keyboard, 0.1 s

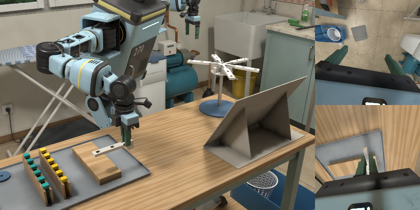R -113 646 1077, 1 100 -1, 56 -1 -83, 9. L 213 531 2173, 0 100 0, -41 0 91, 110. Base. Camera 770, 0 42 91, 100 0 0

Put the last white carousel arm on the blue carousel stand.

R> d15 r11 w20 x9
